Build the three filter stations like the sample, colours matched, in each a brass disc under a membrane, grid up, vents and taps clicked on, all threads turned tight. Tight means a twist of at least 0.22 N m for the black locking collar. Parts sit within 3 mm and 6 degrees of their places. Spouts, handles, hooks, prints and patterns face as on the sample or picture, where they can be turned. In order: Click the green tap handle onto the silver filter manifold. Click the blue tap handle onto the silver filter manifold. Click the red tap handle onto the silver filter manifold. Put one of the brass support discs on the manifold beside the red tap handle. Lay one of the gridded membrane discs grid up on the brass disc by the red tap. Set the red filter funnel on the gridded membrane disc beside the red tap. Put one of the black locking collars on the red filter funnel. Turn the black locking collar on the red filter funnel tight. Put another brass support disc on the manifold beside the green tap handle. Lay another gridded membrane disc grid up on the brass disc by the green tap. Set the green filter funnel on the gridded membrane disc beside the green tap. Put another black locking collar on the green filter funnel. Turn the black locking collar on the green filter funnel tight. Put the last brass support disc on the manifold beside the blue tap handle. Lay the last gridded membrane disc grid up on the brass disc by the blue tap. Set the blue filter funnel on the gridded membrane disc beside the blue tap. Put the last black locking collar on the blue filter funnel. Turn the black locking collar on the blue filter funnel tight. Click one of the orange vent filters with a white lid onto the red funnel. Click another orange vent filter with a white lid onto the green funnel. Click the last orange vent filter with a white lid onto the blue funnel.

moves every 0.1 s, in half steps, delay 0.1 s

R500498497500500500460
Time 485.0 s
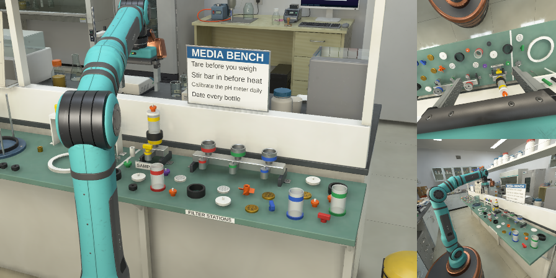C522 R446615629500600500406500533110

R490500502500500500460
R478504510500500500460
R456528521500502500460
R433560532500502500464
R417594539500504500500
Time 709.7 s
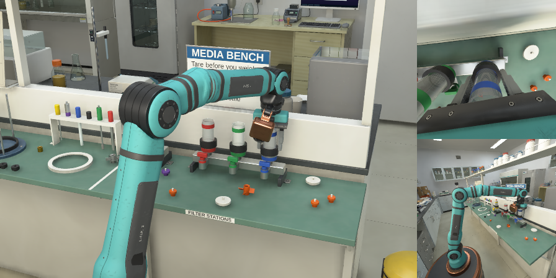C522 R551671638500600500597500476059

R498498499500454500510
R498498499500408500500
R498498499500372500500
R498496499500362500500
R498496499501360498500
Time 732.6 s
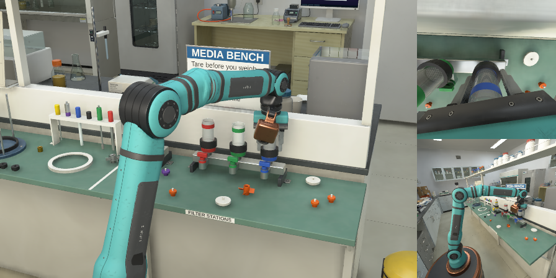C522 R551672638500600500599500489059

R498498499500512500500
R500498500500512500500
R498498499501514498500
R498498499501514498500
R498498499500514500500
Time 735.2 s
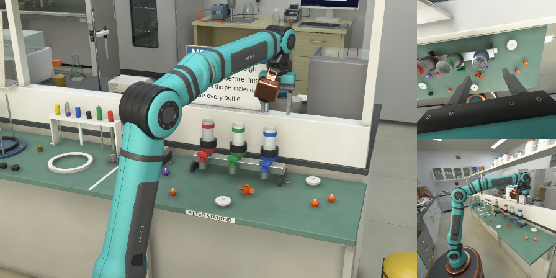C522 R555637632500600500596500472070

R564582394500522500500
R561594397498522499500
R560598402498520499500
R558602405498520499500
R556606406498518499500
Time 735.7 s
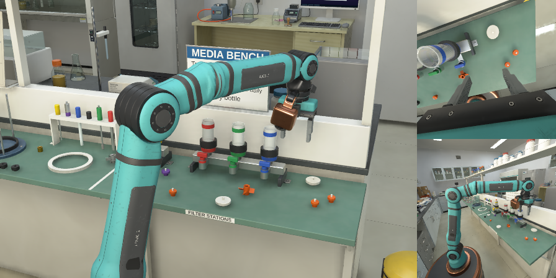C522 R569654611500600500591501458070

R551608412498518499500
R546606421498516499500
R534592442500512500500
R521572463500508500500
R508542481
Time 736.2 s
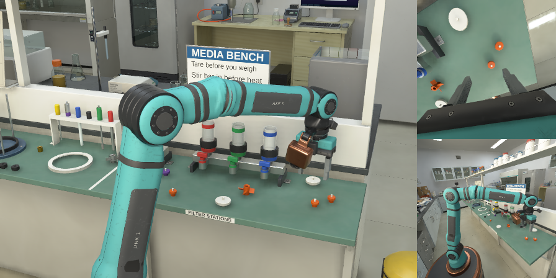C522 R580677593499600500585500447070

hold
hold
hold
hold
R498496499501500498460
R498496499501500498460
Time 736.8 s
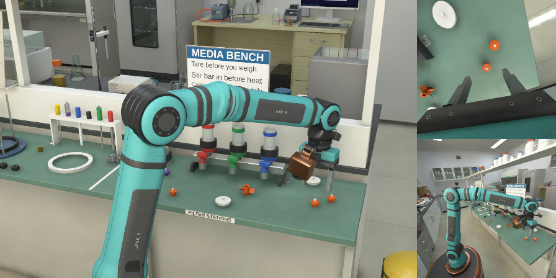C522 R581682591499600500584500446070

R498496499500500500460
R497498500500500500469
R497498500
hold
hold
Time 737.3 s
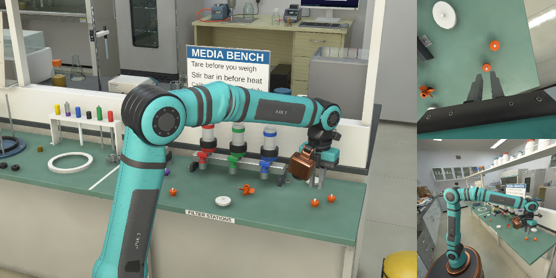C522 R581682591500600500584500446017

hold
R498522499
R497544497
R497556497
R497548497
R498532499
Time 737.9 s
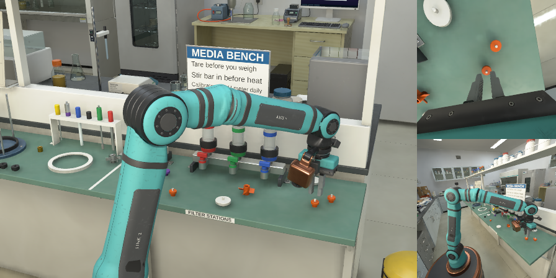C522 R581690591500600500584500446017

R498522499
R497516500
R497512500
R497508500
hold
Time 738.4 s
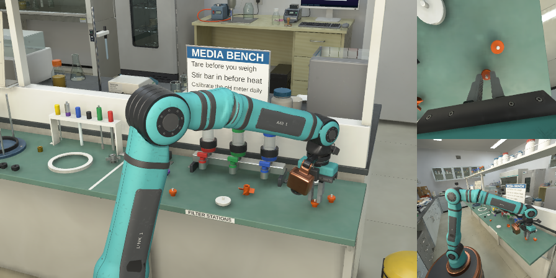C522 R581695591500600500584500446017

hold
R498500499500500500482
hold
hold
hold
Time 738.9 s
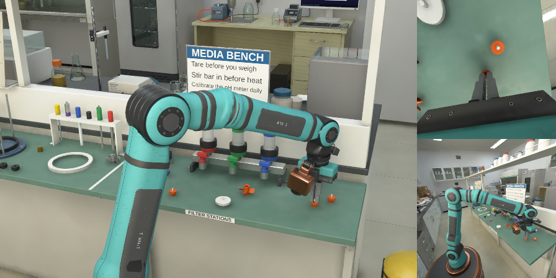C522 R581695591500600500584500446004

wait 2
R498468499
R498434499
R497394497
R491376498
R473384501498498499500
R446404504500496500500
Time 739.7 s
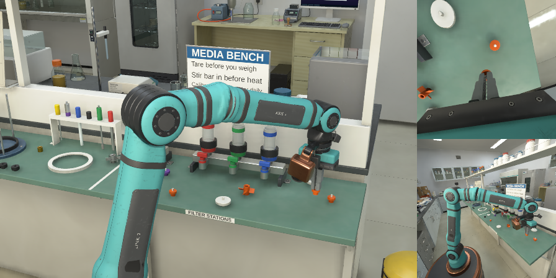C522 R581681591500600500584500446004

R407434507500492500500
R376458510500488500500
R355482510500484500500
R345498512500482500500
R342508510500482500500
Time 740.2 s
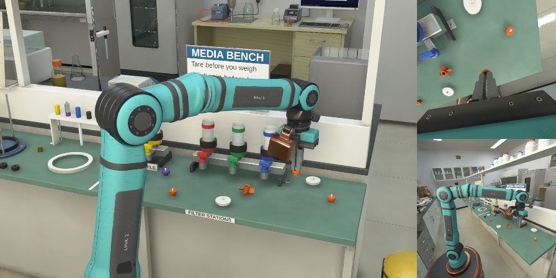C522 R562668593501600500587499451004

R341512511502482501500
R342514510500480503500
R343518511500478503500
R352528510499476502500
R367538511500478500500
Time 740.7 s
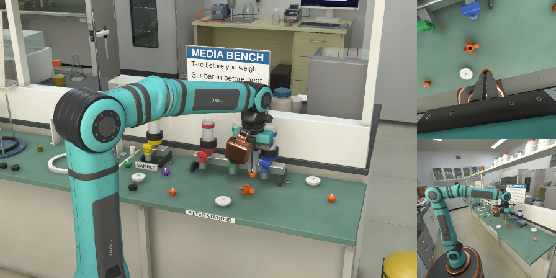C522 R530670595500600500593499463004

R404548508502484501500
R442550503502490501500
R475538502
hold
hold
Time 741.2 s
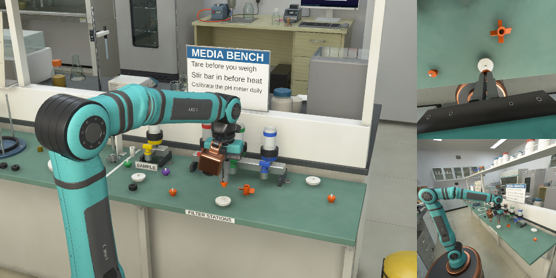C522 R511680596500600500597500474004

hold
hold
hold
R500498497
hold
hold
hold
R500498500
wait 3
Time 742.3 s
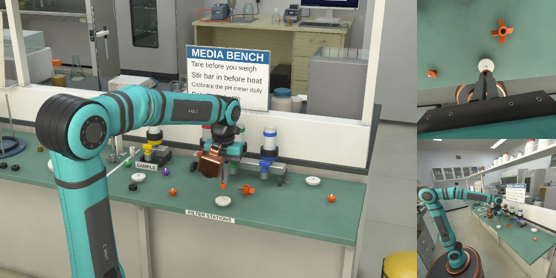C522 R511680596500600500597500474004

R497520497
R497540497
R497548497
R498540499
R498532499
R498526499
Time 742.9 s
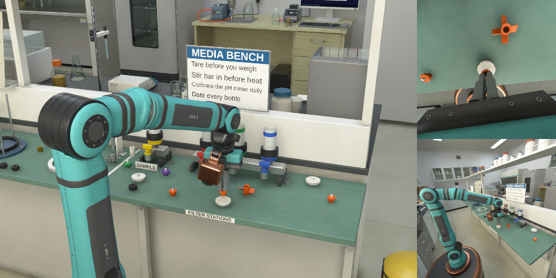C522 R511687596500600500597500474004

R498518499
hold
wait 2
R498512499
R498522499
R498532499
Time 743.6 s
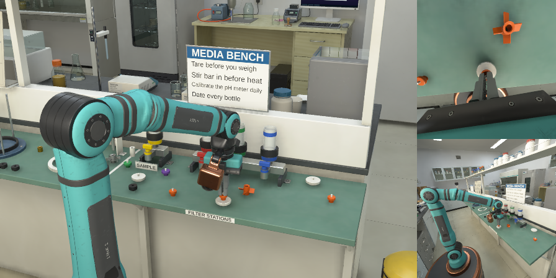C522 R511691596500600500597500474004

R498536499
R498538499
R498536499
R498528499
R498518499
R498510499
R498502499
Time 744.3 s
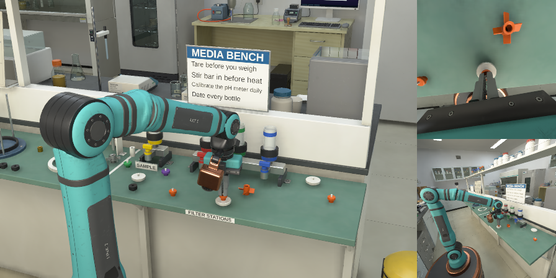C522 R511691596501600500597500474004

hold
hold
hold
R498470499
R498436499
R498394499
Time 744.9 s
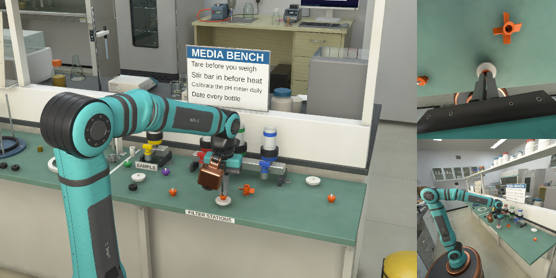C522 R511689596500600500597500474004

R497370503500498500500
R495362522500490500500
R491366548500478500500
R486378578500466500500
R482392601500458500500
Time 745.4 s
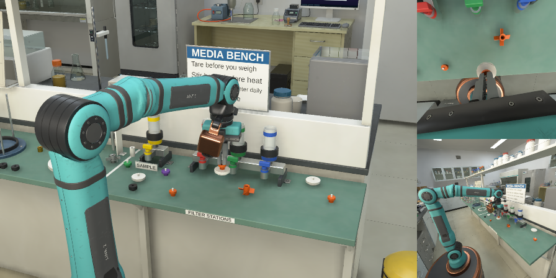C522 R510663601500600500598500481004

R478404618500452500500
R476410627500448500500
R476416632502446501500
R475420634502446501500
R475426637502448501500
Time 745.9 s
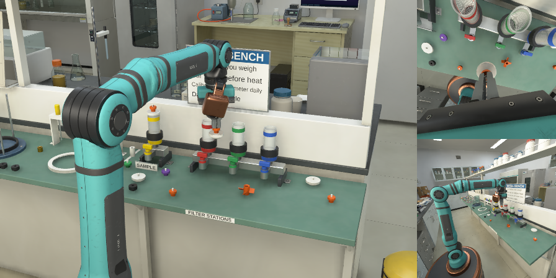C522 R505644626500600500599500516004

R474432638502448501500
R476450632500452500500
R477474620500456500500
R481506587500468500500
R489528553502480501500
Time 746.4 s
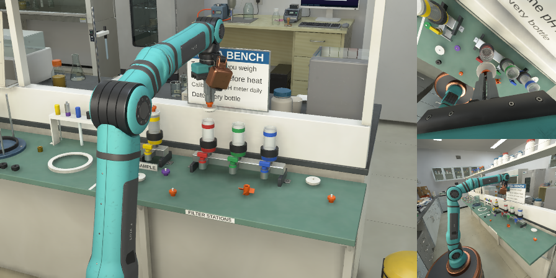C522 R500633653500600499587500549004

R495528522
R499514507503496500500
hold
hold
hold
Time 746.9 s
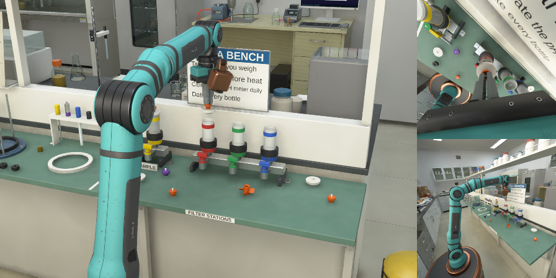C522 R499637658500600500584500554004

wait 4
R497518497
R497534497
R497542497
R500534497
R500526497
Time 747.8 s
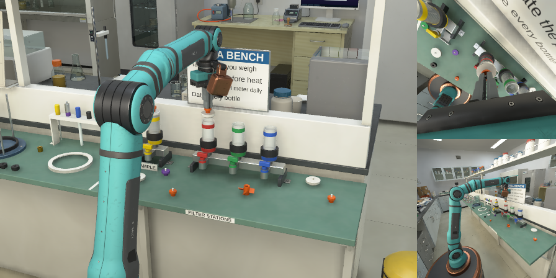C522 R499642658500600500584500554004

R500522497
R498514499
R498510499
hold
hold
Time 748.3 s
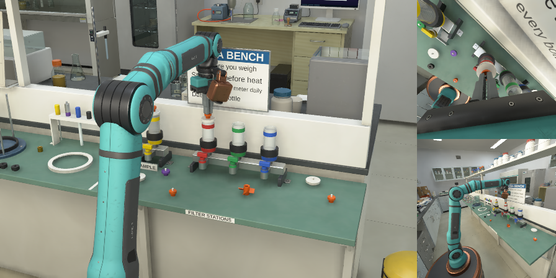C522 R499646658500600500584500554004

R498504499500500500513
hold
hold
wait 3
R498474499
R497448495
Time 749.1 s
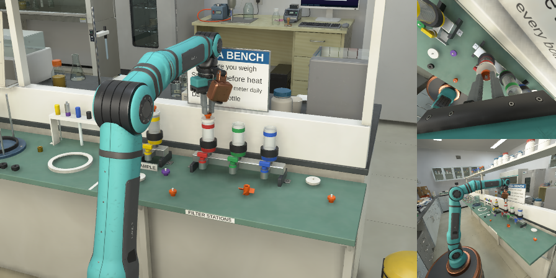C522 R499646658500600500584500554017

R489432482
R477444462
R459486437
R446530412500502500500
R438568400
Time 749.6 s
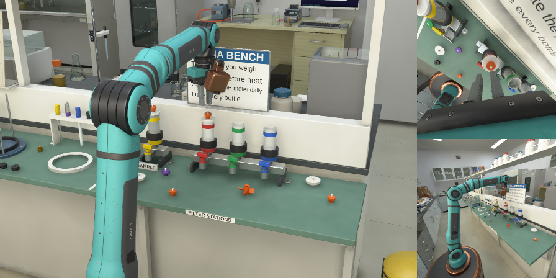C522 R496637653500600500584500554017

R436588396
R435600397
R437604399
R437606399
R438606403
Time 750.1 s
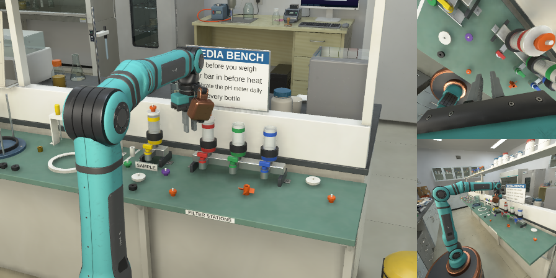C522 R483655632500600500584500554017

R440608407
R446606415499498502500
R459592434
R474572454
R485542477
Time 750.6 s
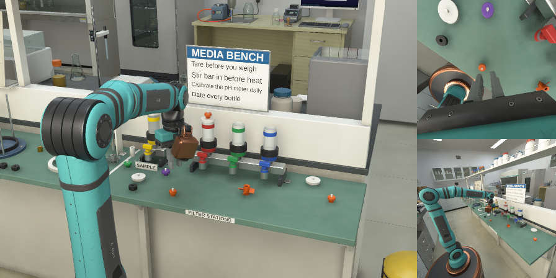C522 R472677613500600500584500554017

R493520489
hold
hold
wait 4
R501520498
R501542498
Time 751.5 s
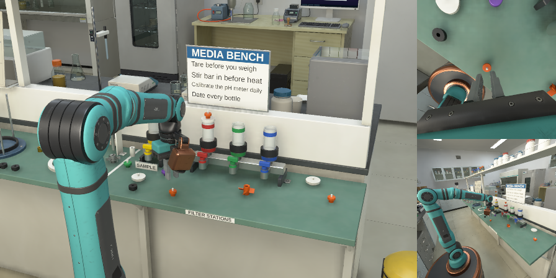C522 R470683611500600500584500554017

R501552498
R500546500
R500530500
R500522497
R500516497
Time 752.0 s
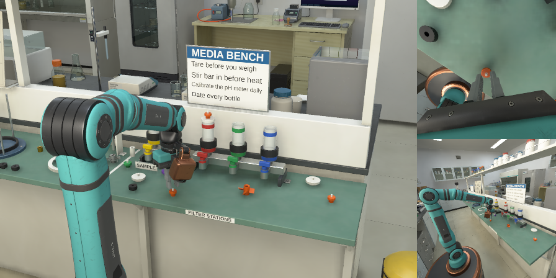C522 R470692611500600500584500554017

R500512497
R500508500
hold
hold
hold
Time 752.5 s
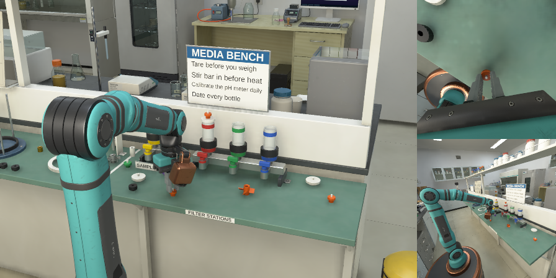C522 R470695611500600500584500554017

R498500499500500500482
hold
hold
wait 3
R500470497
R500436497
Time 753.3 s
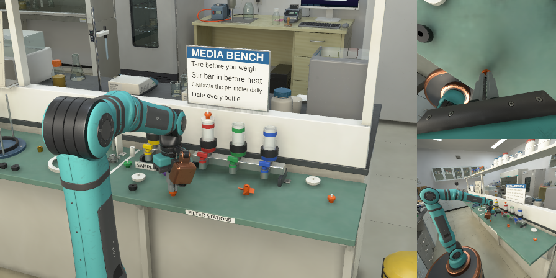C522 R470695611500600500584500554004

R498396499
R496378502
R483384514500494500500
R463406531500488500500
R436438556500480500500
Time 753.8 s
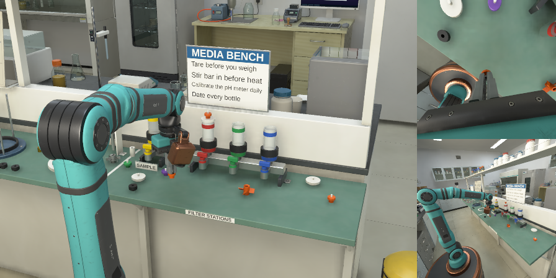C522 R470676611500600500584500555004

R413466578500474500500
R397494593500470500500
R391514597502468501500
R394534594502470501500
R406546583502474501500
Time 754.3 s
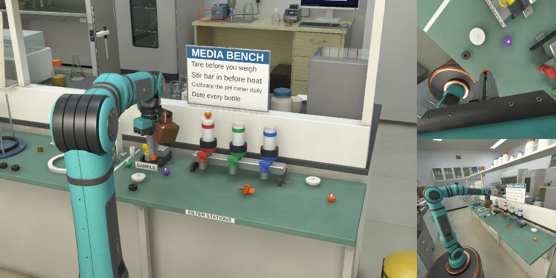C522 R453669627501600499572500569004

R432554558502482501500
R460554534502490501500
R484538513
hold
hold
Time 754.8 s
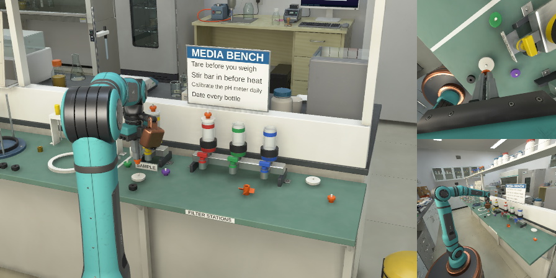C522 R439680639500600500563500578004

hold
hold
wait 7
R501520496
R501540496
R501548496
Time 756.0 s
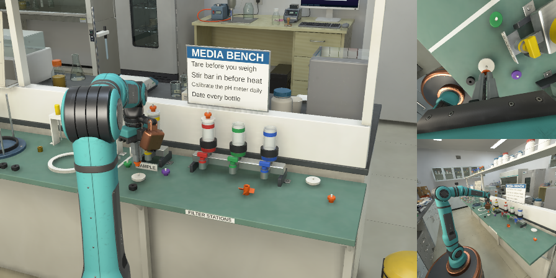C522 R439682639500600500563500578004

R500540497
R500532497
R500526497
R500518500
hold
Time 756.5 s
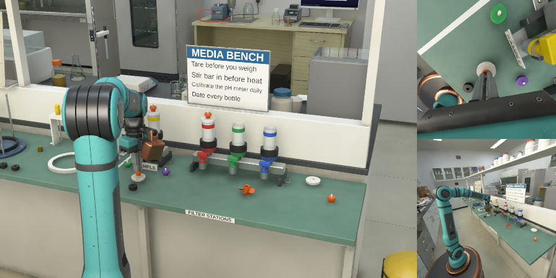C522 R439690639500600500563500578004

hold
R501512498
R501522498
R501530498
R501536498
hold
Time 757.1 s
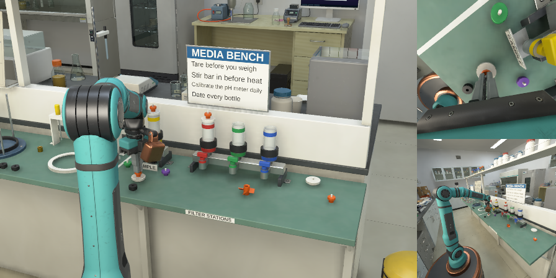C522 R439691639500600501563500578004

hold
R500528497
R500518497
R500508497
R500502497
R500500497
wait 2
R500466497
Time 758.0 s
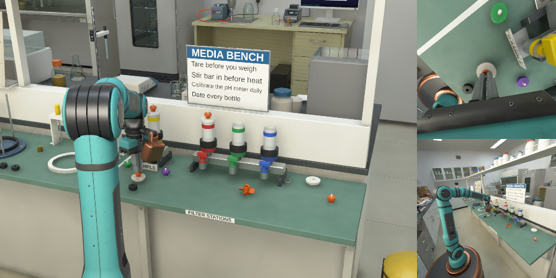C522 R439691639500600500563500578004

R501430498
R503386497
R510362498
R533358502500504500500
R561364505500508500500
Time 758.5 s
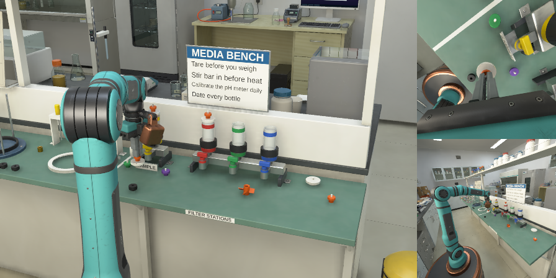C522 R440673639500600500563500577004

R594378507500512500500
R617390508500514500500
R633402511500516500500
R641410513500518500500
R644416513500518500500
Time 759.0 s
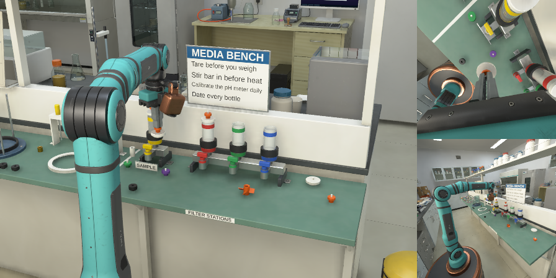C522 R460649641500600500570500571004

R648422511498518499500
R653428512500516497500
R657440513500516497500
R660452513501516498500
R663466513500514500500
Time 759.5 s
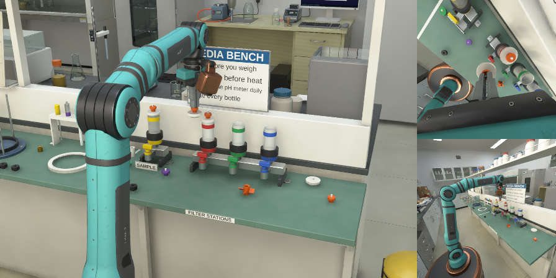C522 R492634644500600500578500562004

R661484514500514500500
R653504512498512499500
R618526509500510497500
R580538505
R538530501
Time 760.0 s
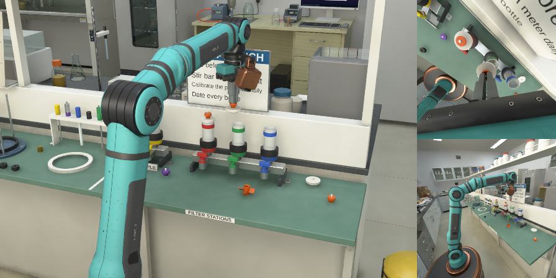C522 R522633647499600500583501555004

R514518502
R503504500
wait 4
R496498499
hold
R496496499
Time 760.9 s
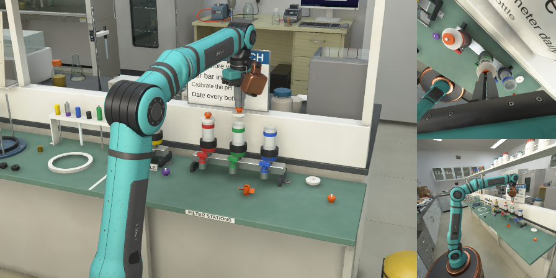C522 R526637648500600500584500555004

hold
hold
hold
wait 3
R497518500
R497536500
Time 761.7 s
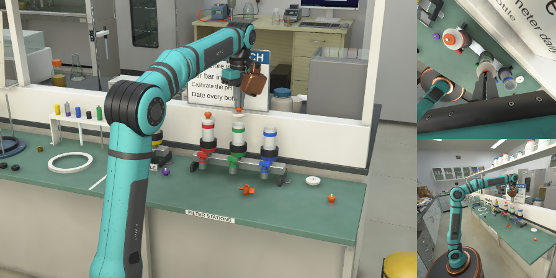C522 R525637648500600500584500555004

R497542500
R497536497
R497526497
R497524497
R498516499
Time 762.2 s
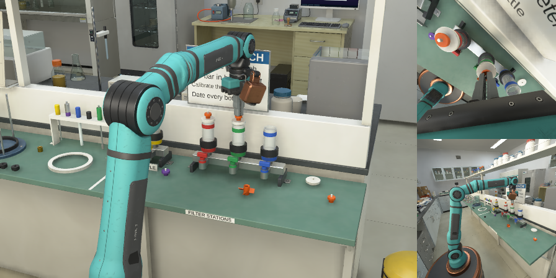C522 R525645648500600500584500555004

hold
hold
hold
R498504499500500500513
hold
hold
